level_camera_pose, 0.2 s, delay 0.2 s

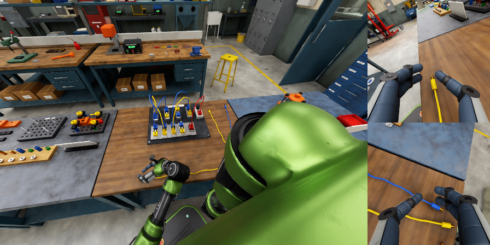R 374 640 395, 53 84 10, 50 -22 -84, 24, tips 0 -21 146, 12 20 147, -12 20 147. L -214 657 224, -87 47 -13, 6 38 92, 24, tips 0 21 145, 12 -20 147, -12 -20 147. Base. Head -38 48. Camera 733, 0 75 66, 100 0 0
R594660349553584510550478416024t500500500i500500500m500500500 L447664306413547487506538592024t500500500i500500500m500500500 B500500500 E500500

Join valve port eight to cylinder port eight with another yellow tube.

R595662346555583508548477416024m500501500 L447671305411544487505538592025t500501500m500499500 E501500
